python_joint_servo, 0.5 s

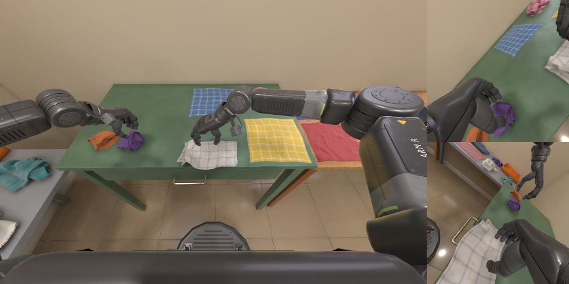R joints 88 27 -99 96 102 -46 -27, 426 25 949, 1 0 -100, 1 100 0, 50, tips 15 14 125, 21 79 125, 4 80 125, -12 80 122, -28 82 109. L joints 109 76 -117 116 71 -46 32, 452 322 983, 0 0 -100, -96 28 0, 35, tips 15 -22 124, 21 -72 125, 4 -72 125, -13 -73 122, -27 -75 109. Torso joints 332. Base. Head 0 52. Camera 75 2 1416, 60 0 -80, 0 -100 0
right.servo_j([1.539, 0.470, -1.720, 1.680, 1.784, -0.803, -0.477])
right.gripper.move(0.050)
right.move_thumb(0.015, 0.014, 0.125)
right.move_index(0.021, 0.079, 0.125)
right.move_middle(0.004, 0.080, 0.125)
right.move_ring(-0.012, 0.080, 0.122)
right.move_little(-0.028, 0.082, 0.109)
left.servo_j([1.894, 1.322, -2.035, 2.022, 1.231, -0.807, 0.561])
left.gripper.move(0.035)
left.move_thumb(0.015, -0.022, 0.124)
left.move_index(0.021, -0.072, 0.125)
left.move_middle(0.004, -0.072, 0.125)
left.move_ring(-0.013, -0.073, 0.122)
left.move_little(-0.027, -0.075, 0.109)
torso.move(0.332)
base.move(0.000, 0.000, 0.000)
head.move(-0.001, 0.907)

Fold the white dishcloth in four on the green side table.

right.servo_j([1.535, 0.602, -1.715, 1.747, 1.820, -0.829, -0.559])
left.servo_j([1.895, 1.323, -2.035, 2.021, 1.234, -0.807, 0.558])
left.gripper.move(0.036)
left.move_thumb(0.015, -0.021, 0.124)
left.move_index(0.021, -0.073, 0.125)
torso.move(0.331)
